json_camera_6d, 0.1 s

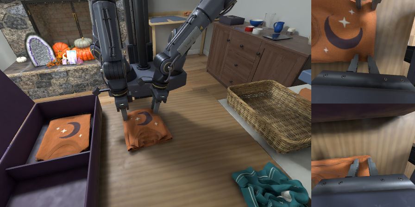R -138 54 694, 4 79 62, -26 -59 77, 25. L -6 26 722, -17 81 56, -26 -59 76, 25. Base. Camera 485, -3 -79 -61
{"right": {"position": [-0.138, 0.054, 0.694], "rotation": [-0.965, 0.193, -0.179, -0.260, -0.586, 0.768], "gripper": 0.025}, "left": {"position": [-0.006, 0.026, 0.722], "rotation": [-0.949, 0.016, -0.314, -0.263, -0.589, 0.764], "gripper": 0.025}, "base": [0.000, 0.000, 0.000]}

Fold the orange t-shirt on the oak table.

{"right": {"position": [-0.137, 0.057, 0.693], "rotation": [-0.965, 0.192, -0.179, -0.259, -0.585, 0.768], "gripper": 0.018}, "left": {"position": [-0.005, 0.029, 0.722], "rotation": [-0.949, 0.018, -0.315, -0.264, -0.591, 0.762], "gripper": 0.017}, "base": [0.000, 0.000, 0.000]}
